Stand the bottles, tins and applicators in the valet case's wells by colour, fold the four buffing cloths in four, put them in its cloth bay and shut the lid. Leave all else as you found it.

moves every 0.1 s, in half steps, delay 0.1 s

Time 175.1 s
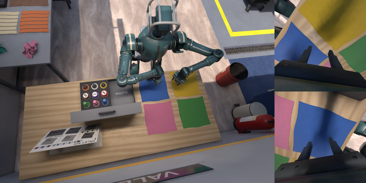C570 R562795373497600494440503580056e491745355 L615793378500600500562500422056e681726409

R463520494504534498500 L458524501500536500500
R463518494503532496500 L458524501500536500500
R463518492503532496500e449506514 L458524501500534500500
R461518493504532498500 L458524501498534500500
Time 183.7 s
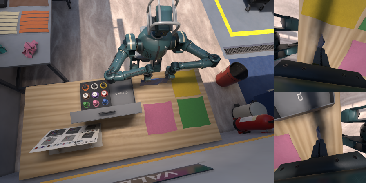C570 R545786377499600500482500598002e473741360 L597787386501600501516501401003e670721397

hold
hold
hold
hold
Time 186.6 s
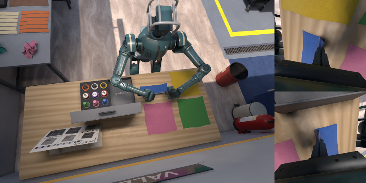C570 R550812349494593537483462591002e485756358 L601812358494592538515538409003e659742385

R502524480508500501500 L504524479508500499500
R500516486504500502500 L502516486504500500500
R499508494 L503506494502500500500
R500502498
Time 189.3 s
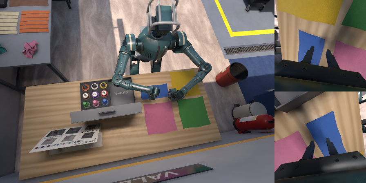C570 R559798348500598519513481597048e487747356 L605802351497596528516528405050e661733387

R516500514495536505500 L518476498485498506500
R516502514495538505500 L518480500485498508500
R516502514496538502500 L518482500487498510500
R514502514496536502500 L518484500487500512500
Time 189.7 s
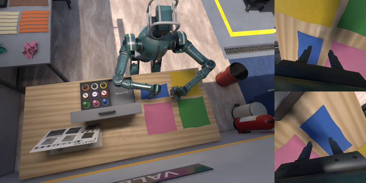C570 R563798351501599515539486591056e488747356 L609797350492598517516518403057e668731393

R514502514496536502500 L518488500490500513500
R516502514494536503500 L518490500490498513500
R516502514494536503500 L516492498490498515500
R516502514497536504500e510490497 L516492500492498515500
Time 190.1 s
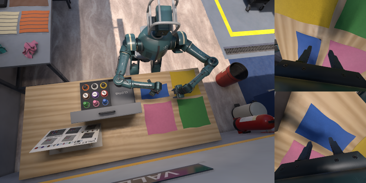C570 R566798354503599511562489578056e490747356 L613795350482598509516512402057e675732400

R514500514497538504500e512488497 L516494500492498515500
R514500514494538503500e516498498 L516492500492498515500
R516502514494536503500e516502498 L516492500492498515500
R516502514496536502500e520498498 L516492500492500515500
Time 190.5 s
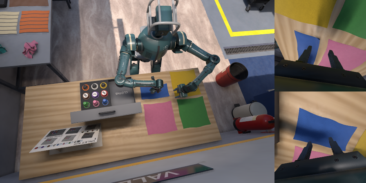C570 R569799357503600507581494558056e493746355 L616793350471596502516507402057e681734407

R514502512496538502500 L516494500492500515500
R514500514494538503500 L516492500490498515500
R514502514495536505500 L516492500492498515500
R514502512497534504500 L516492500491498513500
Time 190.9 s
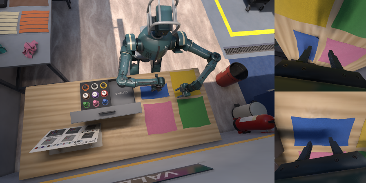C570 R572799360502600502594498535056e497746355 L619791350461592496516503401057e685736414

R511502511496528502500 L512494501493498511500
R507500507498518500500 L506498501495500509500
R502500504498508500500 L504498500498500504500
hold
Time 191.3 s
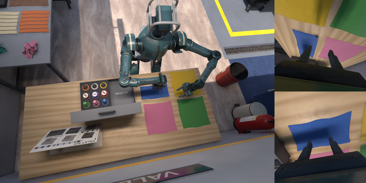C570 R574799362500600500598500518056e499746354 L621790350454588492517500401057e687738418

hold
hold
R500524498
R500548498
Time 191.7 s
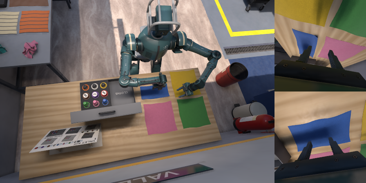C570 R574801362500600499598500517056e499747354 L621790350454588492517500401057e687738418

R500562498502500500500
R500562496
R500556496
R500544496
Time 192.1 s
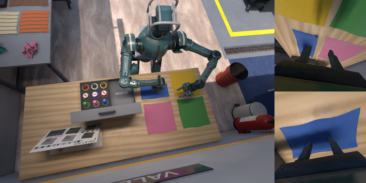C570 R574814362500600500598500517056e499754355 L621790350454588492517500401057e687738418

R500532498e504508502
R500522498
R500514500
R500510500
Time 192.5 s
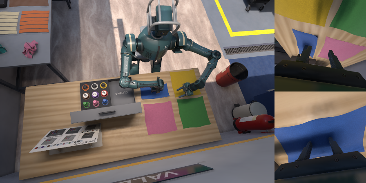C570 R574819361500600500598500517056e499755356 L621790350454588492517500401057e687738418

hold
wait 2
R500504500
R500506500500500502493
hold
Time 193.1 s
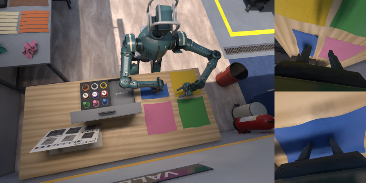C570 R574819361500600500598500517054e500755356 L621790350454588492517500401057e687738418

R500506500500500500500
hold
hold
R498506500500500500494
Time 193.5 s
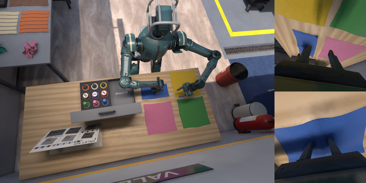C570 R574819361500600500598500518050e500755356 L621790350454588492517500401057e687738418

hold
hold
hold
R498506500500500502494
hold
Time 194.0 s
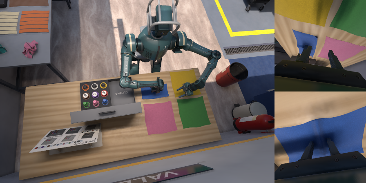C570 R574819361500600500598500518040e500755356 L621790350454588492517500401057e687738418

hold
hold
R498506500502500500493
hold
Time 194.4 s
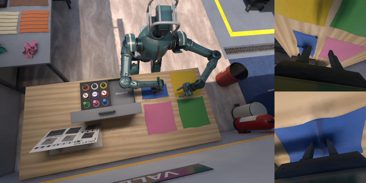C570 R574819361500600500598500518032e500755356 L621790350454588492517500401057e687738418

hold
hold
R498506500500500500494
hold
hold
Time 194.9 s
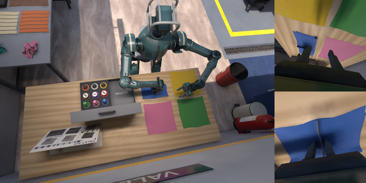C570 R574819361500600500598500518026e499756356 L621790350454588492517500401057e687738418

hold
R498506500500500502493
hold
hold
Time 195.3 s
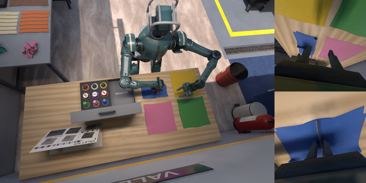C570 R574819361500600500598500518020e500755356 L621790350454588492517500401057e687738418

hold
R498506500500500500494
hold
hold
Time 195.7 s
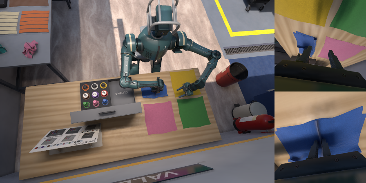C570 R574819361500600500598500518014e500755356 L621790350454588492517500401057e687738418

hold
R498506500500500500495
hold
R500506500502500500497
hold
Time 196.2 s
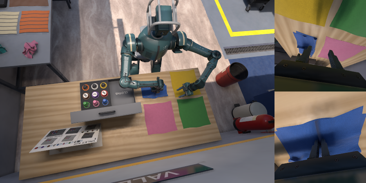C570 R574819361500600500598500518004e499756356 L621790350454588492517500401057e687738418

R498506498500502502497
hold
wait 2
R498500498
R498496496500500500504
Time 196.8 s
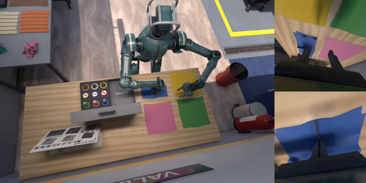C570 R574819361500600500598500517002e500755356 L621790350454588492517500401057e687738418

R499494492
R501494488
R502500484
R502504486
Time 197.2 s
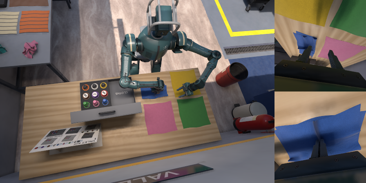C570 R574818359500600500598500517002e500755356 L621790350454588492517500401057e687738418

R503506492
R502508496500500500512
hold
hold
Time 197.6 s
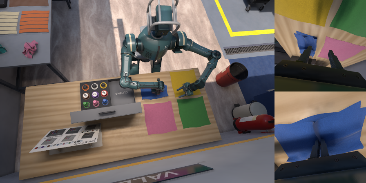C570 R575819358500600500598500517014e500755356 L621790350454588492517500401057e687738418

hold
R498504502500500500507
hold
R498506500500500500507
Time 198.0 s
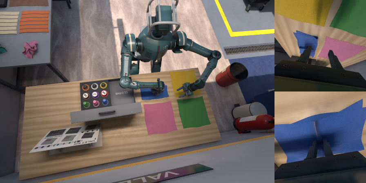C570 R575819358500600500598500517021e500755356 L621790350454588492517500401057e687738418

hold
R498504500500500502508
hold
R498506500500500500507
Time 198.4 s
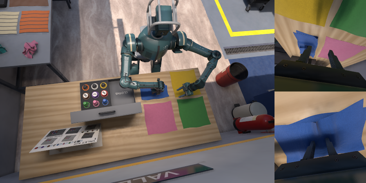C570 R575819358500600500598500517035e500755356 L621790350454588492517500401057e687738418

hold
R500504502500500500508
hold
R498506500502500502507
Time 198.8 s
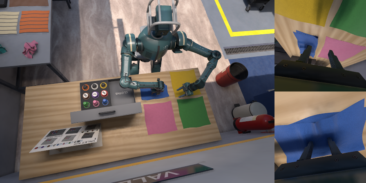C570 R575819358500600500598500517049e500755356 L621790350454588492517500401057e687738418

hold
R498504500500500500500
hold
hold
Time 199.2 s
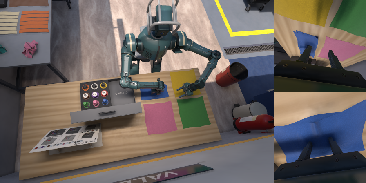C570 R575819358500600500598500517055e500756356 L621790350454588492517500401057e687738418

R498500502 L492502499500508498500
R498494502 L484506498498516496500
R498484504498500500500 L473508497497524494500
R499476506 L468510498497532494500
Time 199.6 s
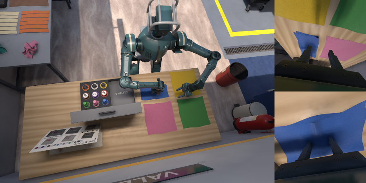C570 R574818358500600500598500517056e500755356 L618791350455589496507498400057e686738414

R497478512496500498500 L464512498495536495500
R496484517496500498494 L462512499495536493494e475498459
R496490521494500499500 L464510498495536493500e473494459
R497494523492500499500 L463510496495536493500e473496461
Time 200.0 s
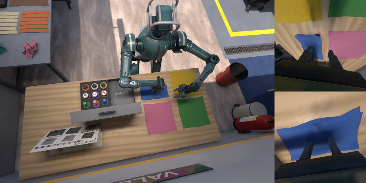C570 R574814361501600496598500517050e499753355 L611793350459591504480496402051e680738406

R495498525492500499500 L463512496497534492500e469498459
R495498525494500499500 L463512496497534492500
R495500525494500499500 L466512498495536495500
R497500525494500499500e504492500 L465508496495536495500
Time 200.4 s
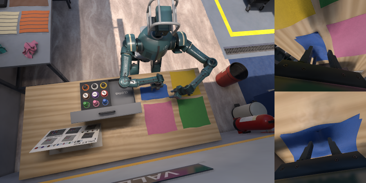C570 R573813367502600491598500517050e499753355 L603796349466593511455494411051e674738397

R497502525492500499500 L465510496495536493500
R495502525492500499500 L465512496495534493500
R495502525494500499500 L465512496495534493500
R497504523494500499500 L465510496495536493500
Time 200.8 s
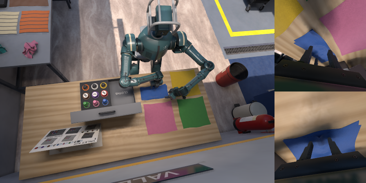C570 R572814372503599485598500517050e500752355 L596798348474595516434495425051e666738390

R498506514 L465510496495536493500
R499508506 L465512496495534495500
R500506502 L465514496497534494500
L463518496497536492500
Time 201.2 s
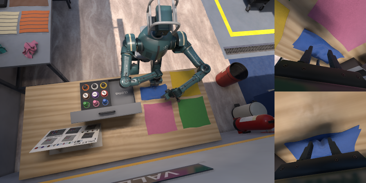C570 R572815374503599484598500517050e500753355 L589800347483597519416496445051e657739383

L464522498495536493500
L464526502495536493500e455502477
L464536506495536493500e455504479
L463544508495534495500
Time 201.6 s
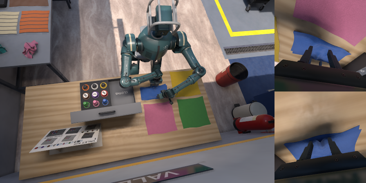C570 R572815374503599484598500517050e500754355 L581806348494598520405500470051e646740378

L469540508496526497500
L480526504498518496500
L490514503
hold
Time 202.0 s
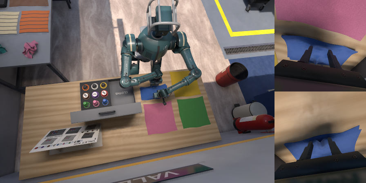C570 R572815374503599484598500517050e500754355 L577812349499598519401502484051e641743376

hold
hold
R498508498 L500512498
R498516498 L500526496
R500518500 L500532496
